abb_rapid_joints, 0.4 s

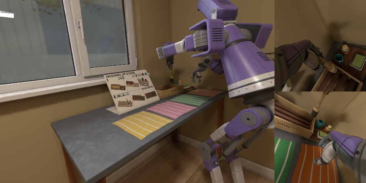R joints 44 27 -33 134 10 -102 43, 430 -114 113, 0 0 -100, 100 0 0, 52, tips 15 14 124, 24 80 125, 6 80 125, -10 40 66. L joints 110 18 -74 75 55 -75 44, 656 12 251, -1 0 -100, -98 20 1, 11, tips 16 -31 124, 24 -57 125, 6 -56 125, -10 -43 56. Torso joints 420. Base. Camera -552 812 329, 93 -31 -21, -34 -94 -8
T_ROB_R: MoveAbsJ [43.8,27.3,-33.3,133.8,9.9,-101.7,43.2], vmax, fine, tool0;
T_ROB_R: g_MoveTo 51.7;
T_ROB_R: Set_thumb [15.3,13.5,124.2];
T_ROB_R: Set_index [23.6,80.3,125.2];
T_ROB_R: Set_middle [6.1,80.3,125.4];
T_ROB_R: Set_ring [-9.9,40.3,65.6];
T_ROB_L: MoveAbsJ [110.1,17.9,-73.7,74.6,54.8,-74.7,44.0], vmax, fine, tool0;
T_ROB_L: g_MoveTo 11.1;
T_ROB_L: Set_thumb [15.5,-30.7,124.1];
T_ROB_L: Set_index [23.8,-57.1,125.2];
T_ROB_L: Set_middle [6.0,-56.4,125.3];
T_ROB_L: Set_ring [-10.0,-43.2,55.8];
Set_torso [419.7];
Set_base [0.0,0.0,0.0];

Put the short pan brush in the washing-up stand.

T_ROB_R: MoveAbsJ [43.6,27.3,-33.3,133.7,9.9,-101.6,43.2], vmax, fine, tool0;
T_ROB_R: Set_thumb [15.4,13.6,124.3];
T_ROB_R: Set_middle [6.0,80.0,125.3];
T_ROB_R: Set_ring [-9.9,41.0,64.9];
T_ROB_L: MoveAbsJ [111.4,5.6,-74.2,57.4,54.3,-70.1,39.1], vmax, fine, tool0;
T_ROB_L: g_MoveTo 0.0;
T_ROB_L: Set_thumb [17.7,-43.0,120.4];
T_ROB_L: Set_index [21.7,-47.2,121.3];
T_ROB_L: Set_middle [5.9,-53.2,123.9];
T_ROB_L: Set_ring [-10.8,-42.6,55.6];
Set_base [-0.1,0.3,0.0];
